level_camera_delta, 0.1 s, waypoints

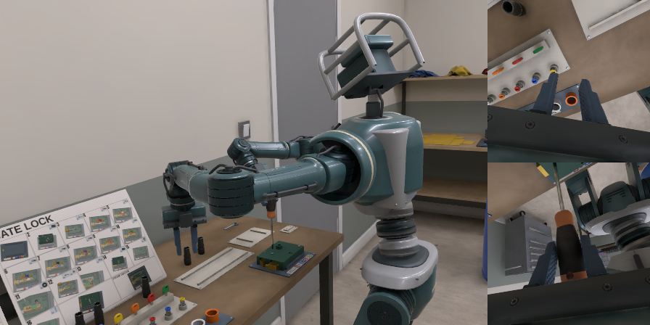R 58 388 1244, 43 69 -59, 80 1 60, 33. L -176 448 1040, 0 100 1, 96 0 27, 30. Base. Camera 595, -1 21 98, 100 5 0

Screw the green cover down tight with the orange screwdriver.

R499500502500500500467 L500500500500501500500 B500500500
